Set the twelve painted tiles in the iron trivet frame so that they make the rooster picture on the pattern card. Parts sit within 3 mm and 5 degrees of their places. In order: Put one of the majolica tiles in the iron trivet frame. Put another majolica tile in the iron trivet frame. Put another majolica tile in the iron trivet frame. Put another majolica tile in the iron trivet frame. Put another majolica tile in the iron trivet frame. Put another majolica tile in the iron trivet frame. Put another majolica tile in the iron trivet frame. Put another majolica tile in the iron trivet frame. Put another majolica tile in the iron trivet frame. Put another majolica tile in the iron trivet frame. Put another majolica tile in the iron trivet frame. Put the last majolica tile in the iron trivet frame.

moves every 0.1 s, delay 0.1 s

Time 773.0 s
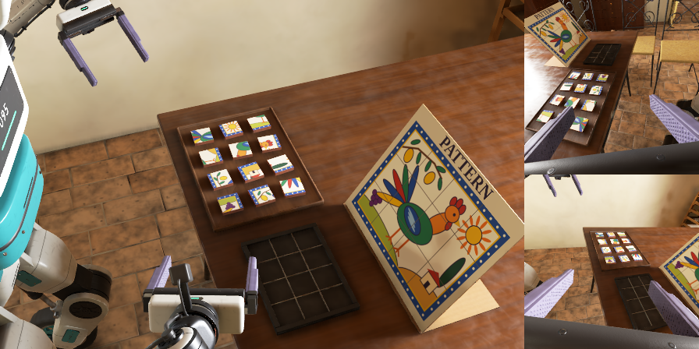C547 R484703389503548588600498497128e414701318 L424710529555555437424502435128e328713548

hold
B500500504
B501500513
B502500525
B503500537
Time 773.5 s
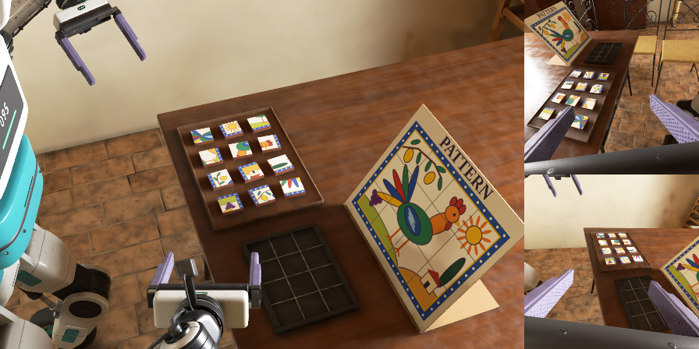C547 R485703393501548588600498500128e416701319 L422710531557555439425502433128e326713548

R500500501 L499500501 B504500548
B505500558
R501500501 B505500565
R501500501 B505501570
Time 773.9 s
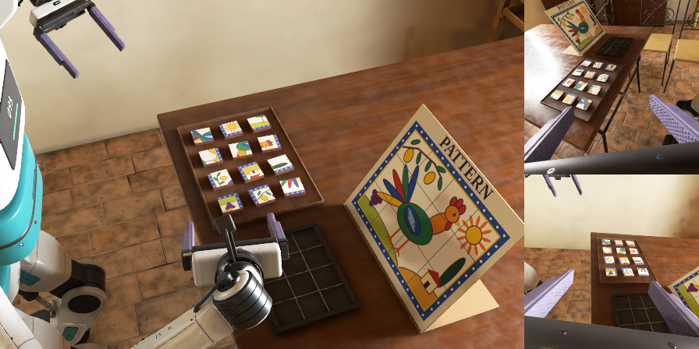C547 R492703414487548587599498515128e434701328 L408710540566555448437502422128e313713542

R500500501 B506501574
B506500576
B506500575
B505501571
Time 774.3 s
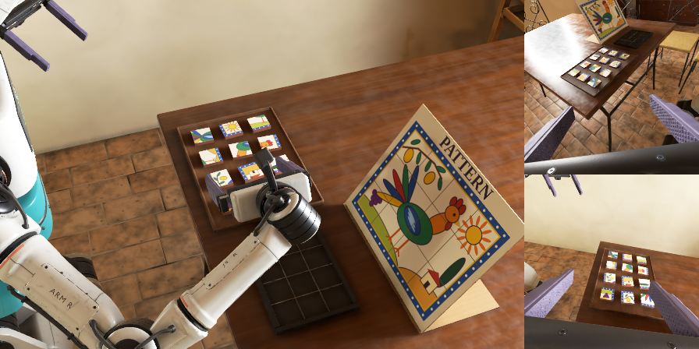C547 R497703445468548581593499538128e459701349 L386710549576555465456502410128e293714530

B505501565
B505500558
R500500499 B504500550
B503500540
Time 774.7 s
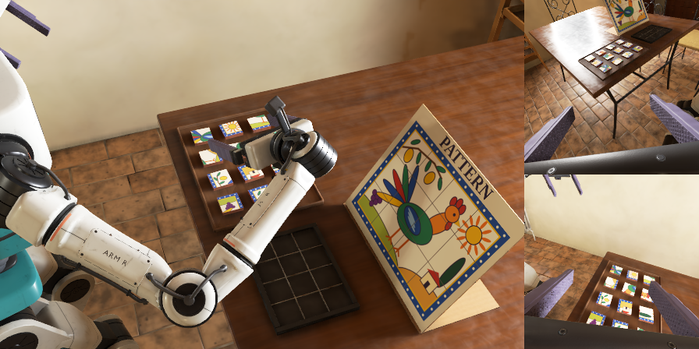C547 R495703472453548574584499555128e477701371 L366710552581555480474502403128e277714515

R500499499 B502500528
L501500500 B501500515
R501500498
hold
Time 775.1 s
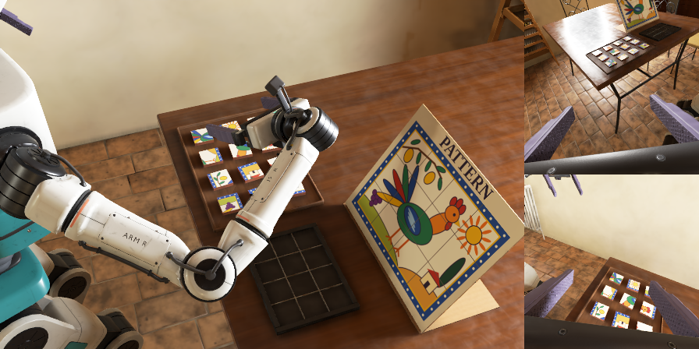C547 R492703482447548570579499561128e483701382 L358710553582555486482502402128e272713507

hold
hold
R499506510499506499460
R498513521497513498460
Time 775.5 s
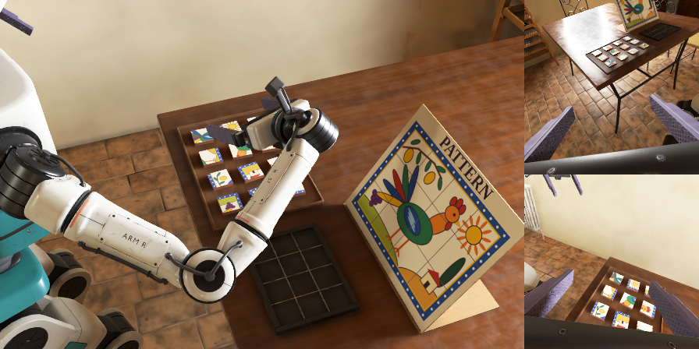C547 R493704482449549571580498559128e483701382 L358710553582555486481502402128e272713507

R496522533494522498460
R495528543493529497500
R495530545493531497460
R495530544493532498478e501511521
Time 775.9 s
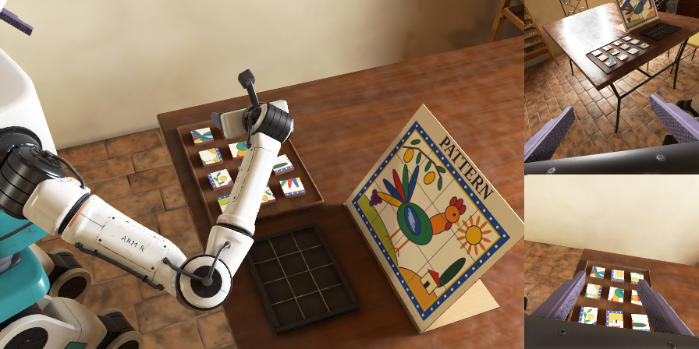C547 R491714498478558579596499528086e481703379 L358710553582555486481502402128e272713507

R495530544492533500500e501519538
R496529543493533501500e497523555
R497531542492534501500
R498533541492536502500
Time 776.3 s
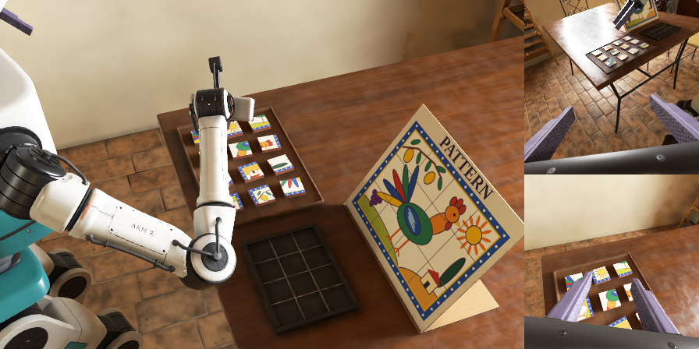C547 R489728517515567573598500480066e481710395 L358710553582555486481502402128e271713507

R498533538492538504500
R497535535492538505500e481496576
R497534530493536505500e486480568
R499531523494534506500e485474561
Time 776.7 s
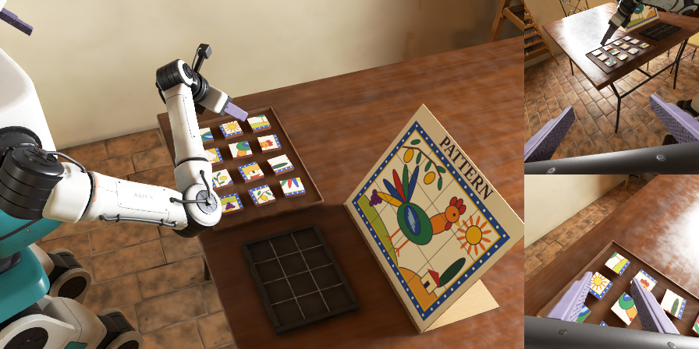C547 R487743533543577547573501432066e473715428 L358710553582555486481502402128e271713507

R499526516495529506500e484476548
R500519509497522504500e486482534
R500512503499513502500e491490519
R501505500500505501500
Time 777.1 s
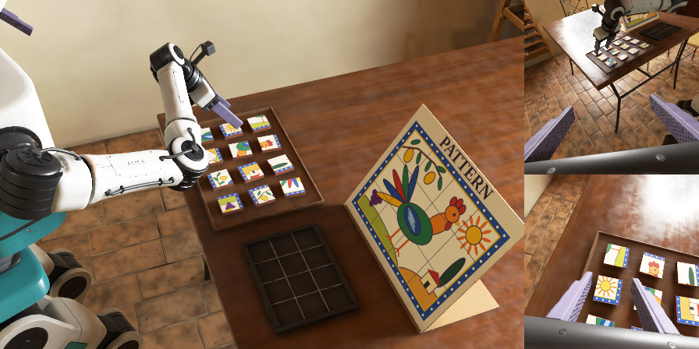C547 R487753539551582523541500409066e467706449 L358710553582555486481502402128e271713507

hold
hold
hold
R501508502500501500500e500497503
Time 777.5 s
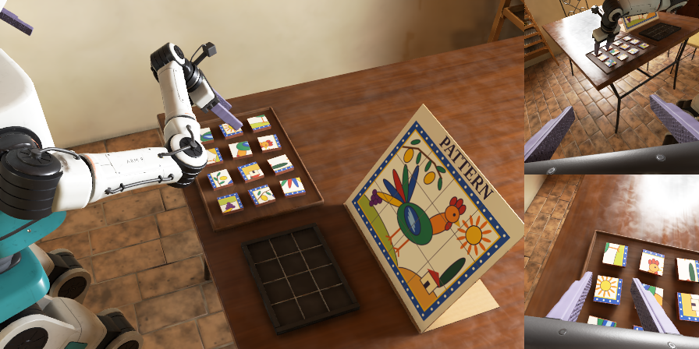C547 R487754539551583522539500408066e466705450 L358710553582555486481502402128e272713507

R502515503500502500500e500494504
R501516502e501494503
R500515500e502495501
R500511500e502496501
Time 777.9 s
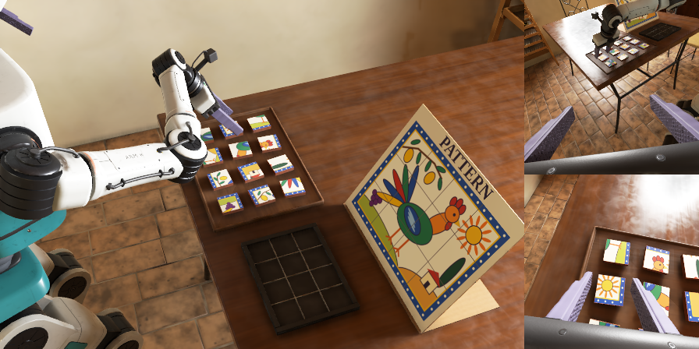C547 R487760540552583521538500407066e466703452 L358710553582555486481502402128e272713507

R500506500e502496501
hold
hold
R500501500
R500501500500500500474
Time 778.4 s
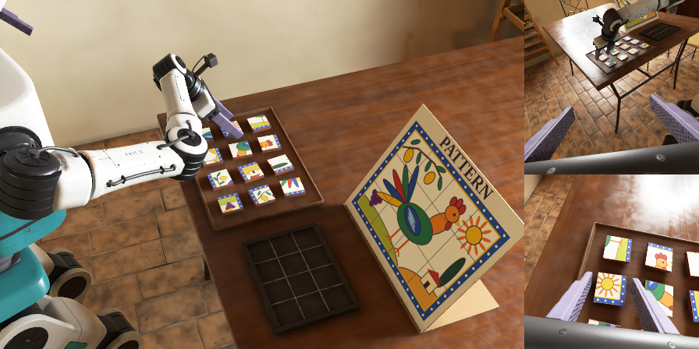C547 R488762540552583521538500407066e467702452 L358710553582555486481502402128e272713507

hold
hold
hold
hold
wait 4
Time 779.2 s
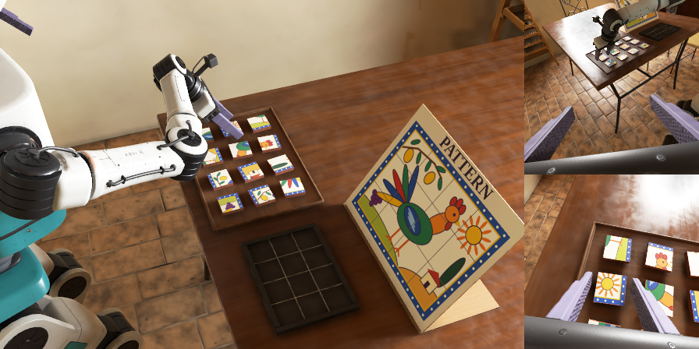C547 R488763540552583521538500407065e467702452 L358710553582555486481502402128e272713507

hold
hold
hold
R501488499e506491500
R503477495500498500500e515482495
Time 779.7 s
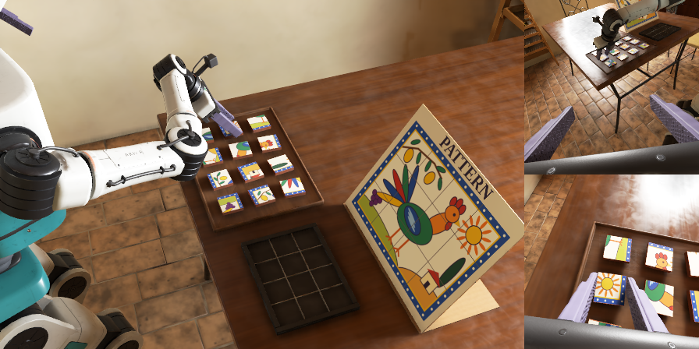C547 R487762540552583521538500407049e467702452 L358710553582555486481502402128e272713507

R510472479499493500500
R517474462499487501500
R523480451500483501500
R525488445500481500500
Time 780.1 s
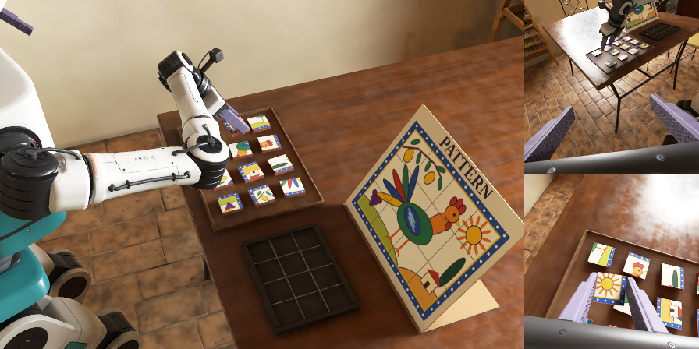C547 R493751528548583529551500414049e478696440 L358710553582555486481502402128e272713507

R525494443499480500500
R526496442499480501500
R526497442499480501500
R526498442500480500500
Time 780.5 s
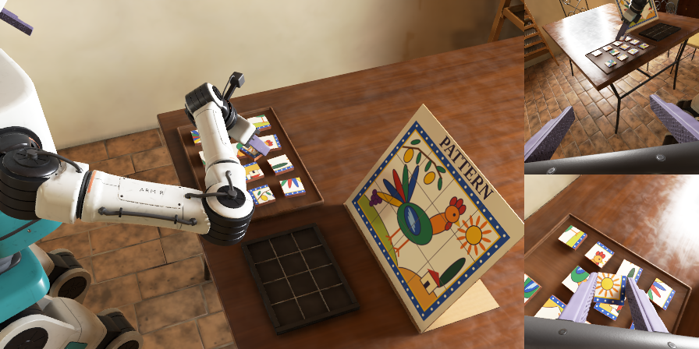C547 R504748503538583541574500433049e490692406 L358710553582555486481502402128e272713507

R526498442500480500500
R525499442499480500500
R525500442499479500500
R526500442500479500500
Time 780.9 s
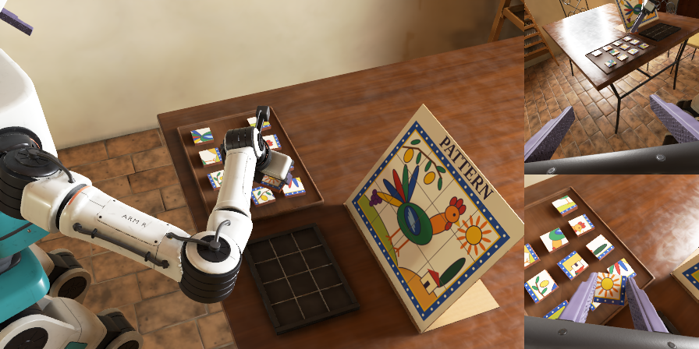C547 R515747478523583550591500458049e485683373 L358710553582555486481502402128e272713507

R526500442500480500500
R525502441499480500500
R525502442499479500500
R524502442500479500500
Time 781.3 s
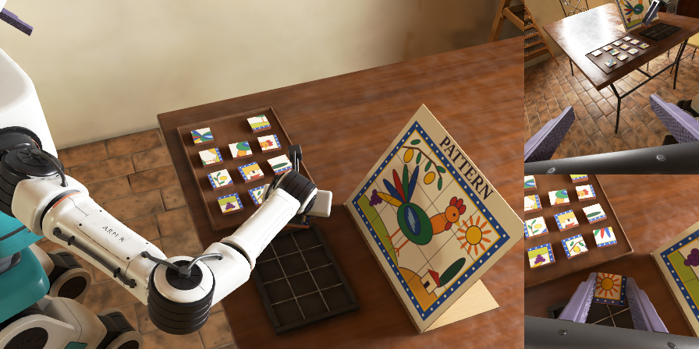C547 R527748451507583555599500487049e477677357 L358710553582555486481502402128e272713507

R524503443500479500500
R524506444500480500500
R522510449500482500500
R519513454499483499500
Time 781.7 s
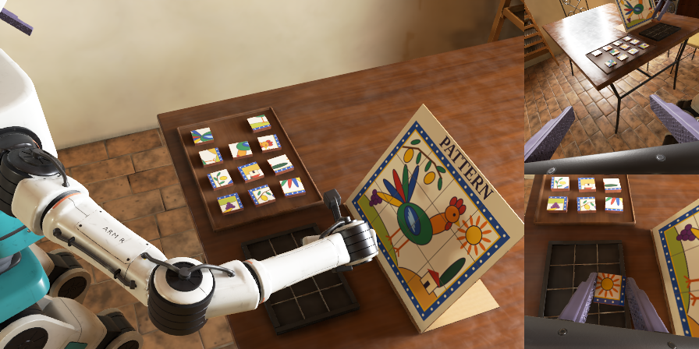C547 R538749426490582556598500518049e477678357 L358710553582555486481502402128e272713507

R513518467499488499500
R506522483499494500500
R501518494498497500500
hold
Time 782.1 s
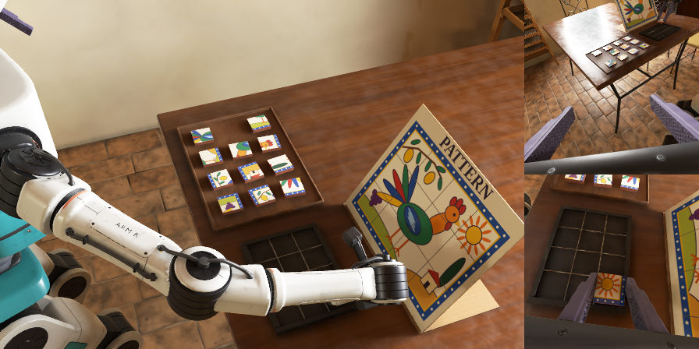C547 R542757414482582554595500532049e482683366 L358710553582555486481502402128e272713507

hold
hold
R500506501
R500511501
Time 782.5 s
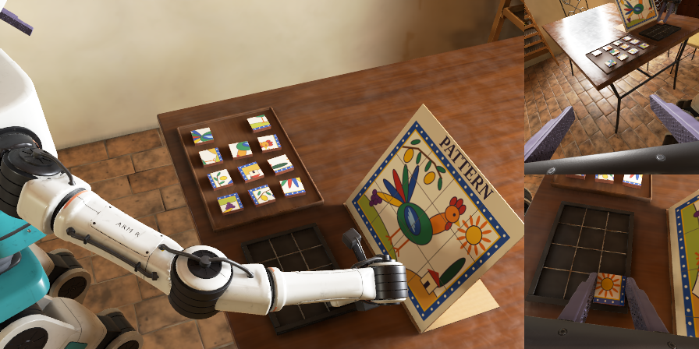C547 R542758414482583553595500532049e482684367 L358710553582555486481502402128e272713507

R500511501
R500507501
R500503501
hold
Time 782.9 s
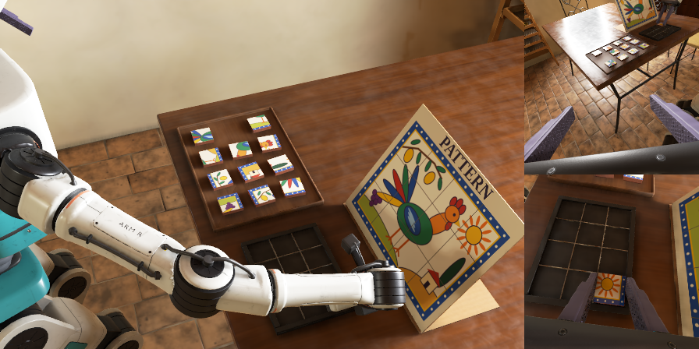C547 R542762414482583553595500532049e483686369 L358710553582555486481502402128e272713507

hold
R500501500500500500510
R500501500500500500509
hold
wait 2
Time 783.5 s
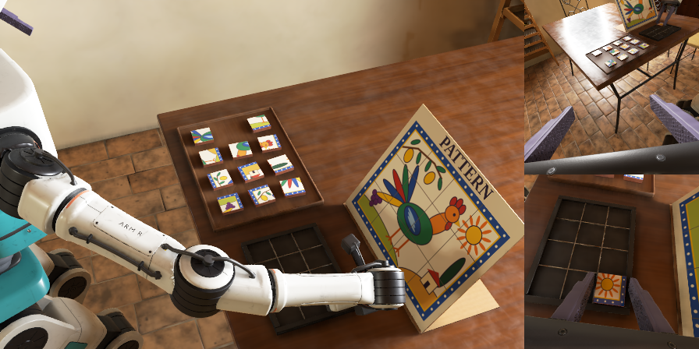C547 R542762414482583553595500533059e483686369 L358710553582555486481502402128e271713507

hold
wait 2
R499488503500501500508
R498478508500503500500
R495477523500509500500
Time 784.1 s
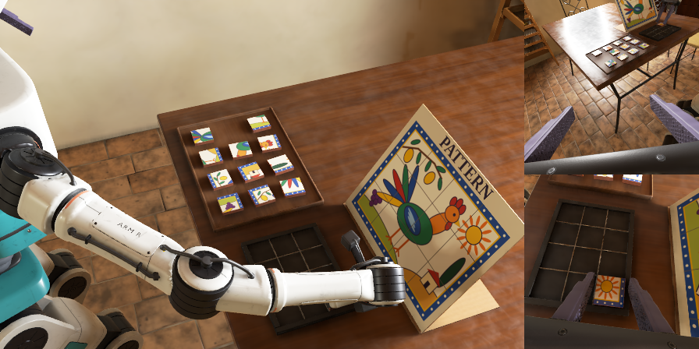C547 R542759415483583553595500531058e482685368 L358710553582555486481502402128e272713507

R491481538500515500500
R487486550500521500500
R485491558501525500500
R484495561501525500500
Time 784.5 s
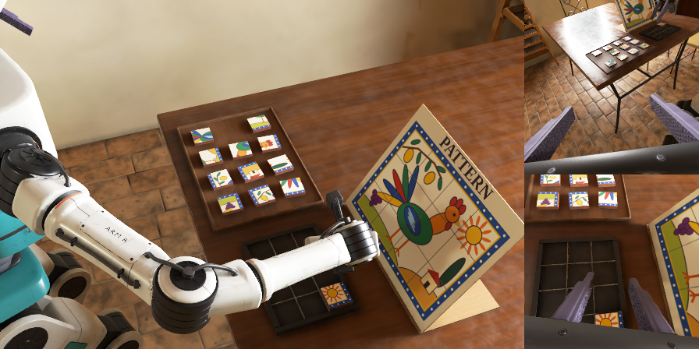C547 R538751433497584555600500506059e478679359 L358710553582555486481502402128e272713507

R485496559501524500500e504498505
R486497557501523500500e509501513
R486497554501523500500
R485499554501523501500
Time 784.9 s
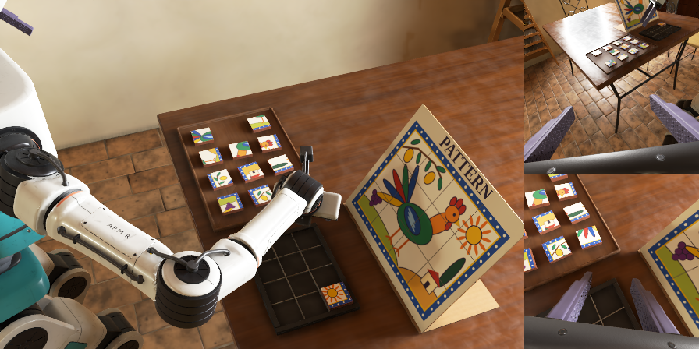C547 R531750459517583553596499470066e479678360 L358710553582555486481502402128e272713507

R486499556501524500500
R486499558500525500500
R485499560501527500500
R485500562501528499500
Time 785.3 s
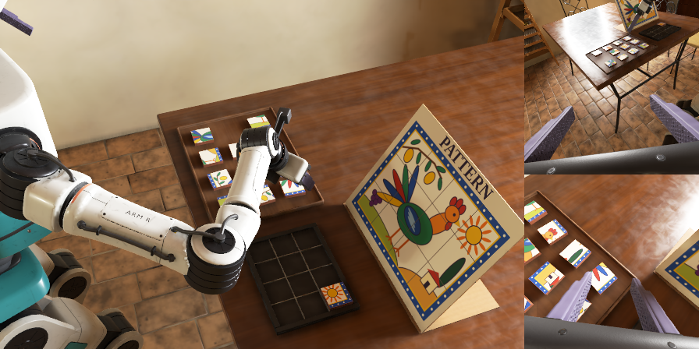C547 R524750484534583543579500438066e487684378 L358710553582555486481502402128e271713507

R485502562500527499500
R484503562500527500500
R483506560501527500500
R484510556501525499500
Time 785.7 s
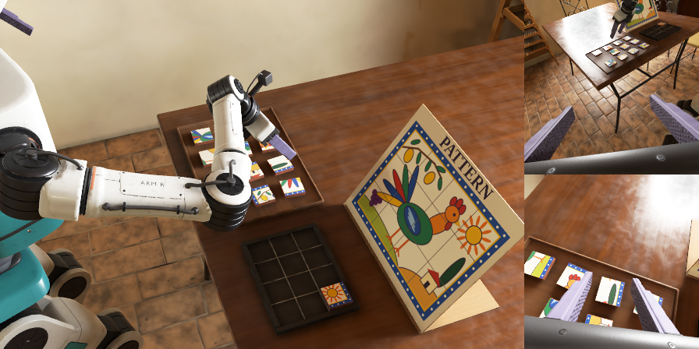C547 R517751512549583526547500412066e489692414 L358710553582555486481502402128e271713507

R488515539500518499500
R493520520500509500500
R499516506500504500500
hold
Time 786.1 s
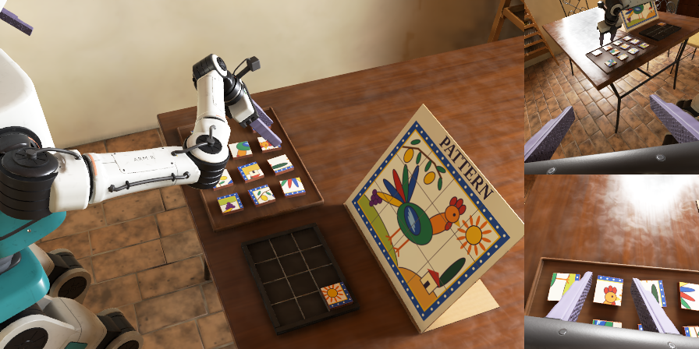C547 R513757526554583514526500404066e478696441 L358710553582555486481502402128e271713507

hold
R500501500
hold
R500505500
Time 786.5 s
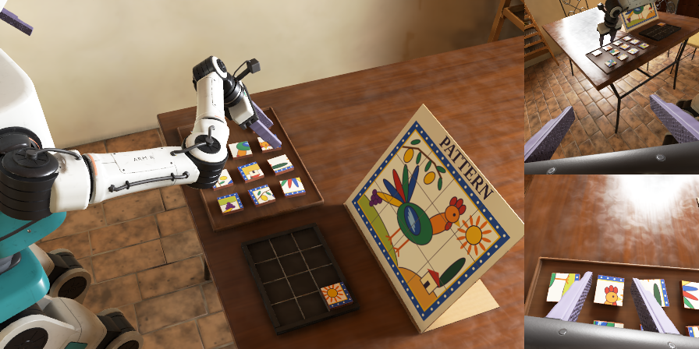C547 R513758526554583514526500403066e477696442 L358710553582555486481502402128e271714507

R500511500
R500511500
R500508500
hold
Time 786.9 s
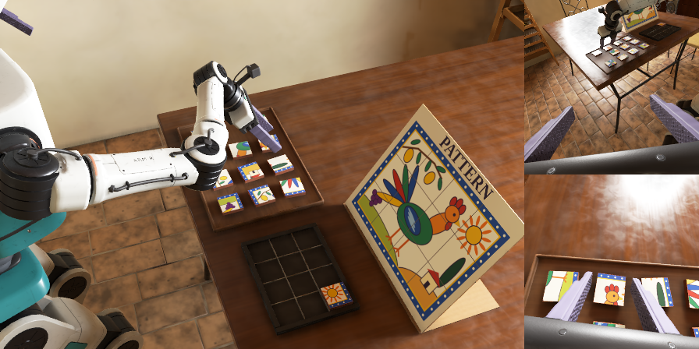C547 R513762526554583514526500403066e476698442 L358710553582555486481502402128e271714507

hold
R500500500500500500474
R500500500
hold
hold
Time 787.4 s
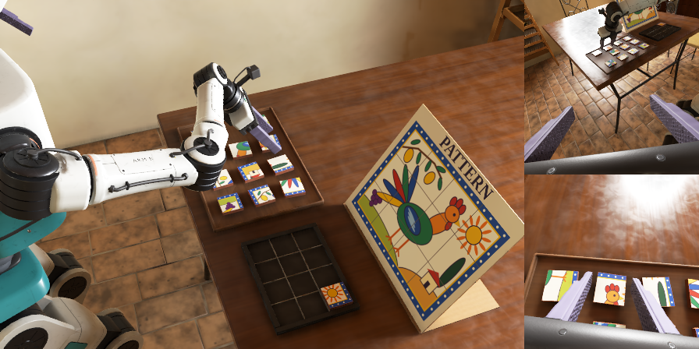C547 R513763526554583514526500403065e476698442 L358710553582555486481502402128e271714507

hold
hold
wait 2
R500490499
R501479495
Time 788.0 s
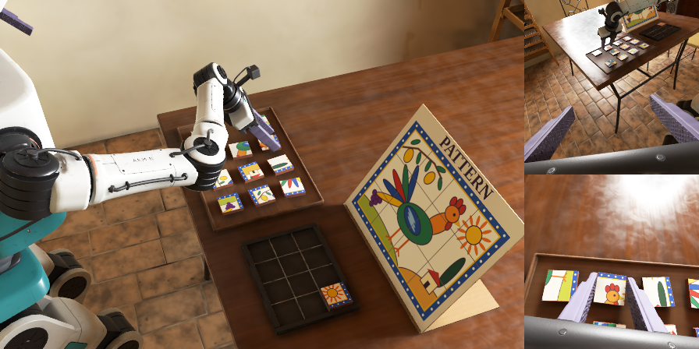C547 R513762526554583514526500403049e476698442 L358710553582555486481502402128e271714507

R506474480500499500500
R511476462
R515482449
R517489443500499501500
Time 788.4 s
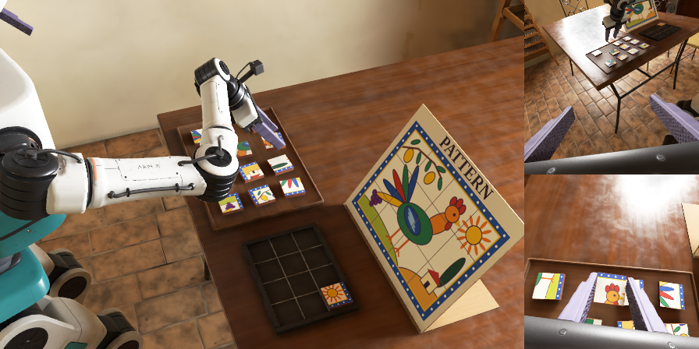C547 R516751515554583515527500404049e483695432 L358710553582555486481502402128e272714507

R517495441
R517497440
R517499440499499500500
R517499440
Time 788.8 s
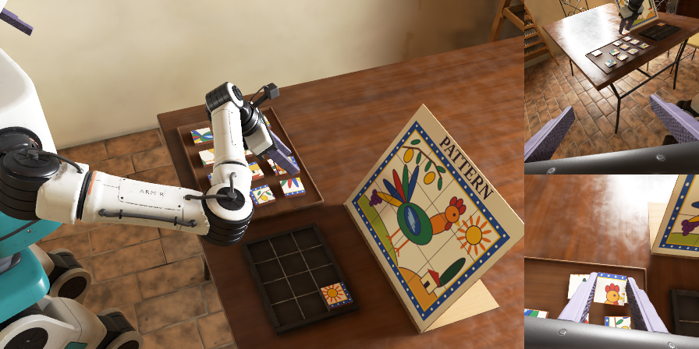C547 R523749489554583517529501404049e489693406 L358710553582555486481502402128e272714507

R517500440
R517500441500499500500e491482444
R516501441
R517501440499499500500
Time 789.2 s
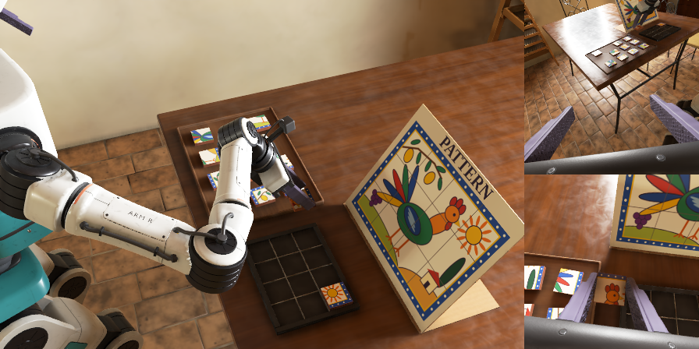C547 R531749463554583517530500405049e487687380 L358710553582555486481502402128e272714507

R517503441499499501500
R517505442
R515509445500499500500
R513512451
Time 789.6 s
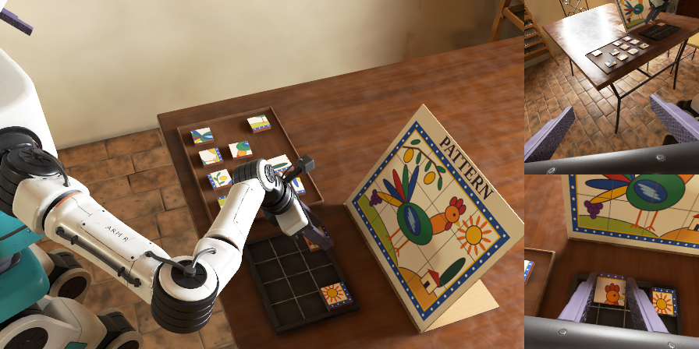C547 R538751437553583518532500405049e478679359 L358710553582555486481502402128e272713507

R509517467
R505518485
R502512495499500500500
hold
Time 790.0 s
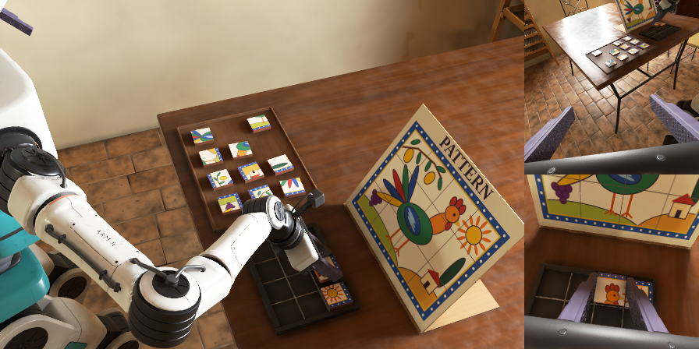C547 R541758425553583518532500405049e472674351 L358710553582555486481502402128e272713507

hold
hold
R500505501495500498500
R500509501491500497500
R499509501494500498500
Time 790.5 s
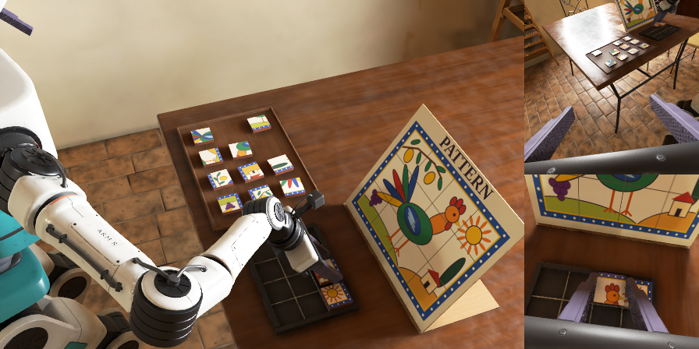C547 R541759425554583515533497406049e473676352 L358710553582555486481502402128e272713507

R500506500498500499500
hold
hold
hold
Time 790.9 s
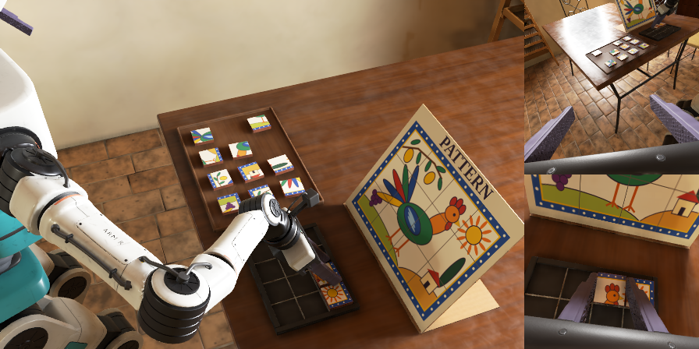C547 R541761425555583511532491406049e475678354 L358710553582555486481502402128e272713507

R500501500500500500510
R500501500500500500509
hold
hold
hold
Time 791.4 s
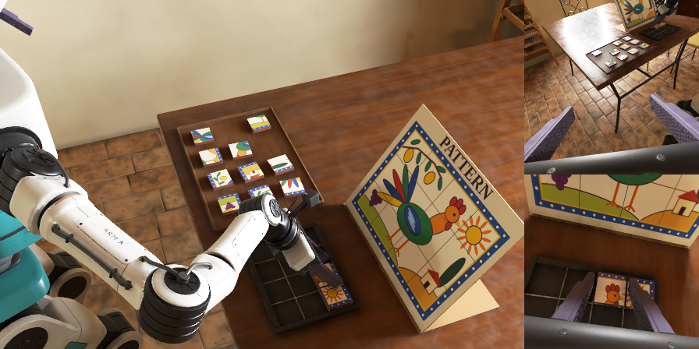C547 R541762425555583511532491406058e475678354 L358710553582555486481502402128e272713507

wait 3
R499490502500499500508
R496481506500496500500
R485478518501488500500
R472482532501479501500
